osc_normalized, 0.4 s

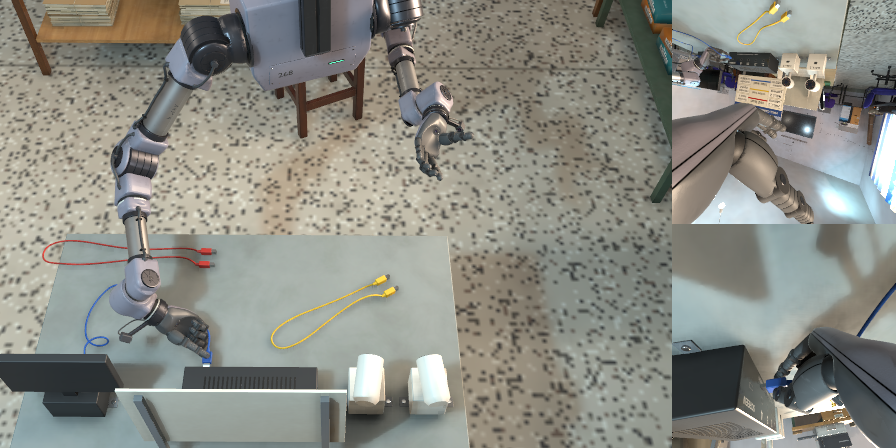R 488 -407 49, 84 54 -10, -31 31 -90, 0, tips 14 36 124, 21 56 126, 5 45 62, -12 43 56, -28 40 51. L 336 251 335, 86 10 50, -36 82 45, 96, tips 15 12 123, 26 -105 124, 5 -106 125, -16 -106 122, -40 -102 103. Base. Camera 1294 -388 1605, -55 20 -81, 34 94 1

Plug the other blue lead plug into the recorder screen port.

[0.004, -0.014, -0.007, 0.024, 0.025, -0.024, 1.00, 0.005, 0.006, 0.001, -0.006, -0.006, -0.001, 0.000, 0.000, 0.000, 0.000, 0.000, 0.000, -0.001, 0.006, 0.000, 0.000, 0.000, 0.000, 0.000, 0.000, 0.000, -1.00, 0.000, 0.000, 0.000, 0.000, 0.000, 0.000, 0.000, 0.000, 0.000, 0.000, 0.000, 0.000, 0.000, 0.000, 0.000, 0.000, 0.000, 0.000]
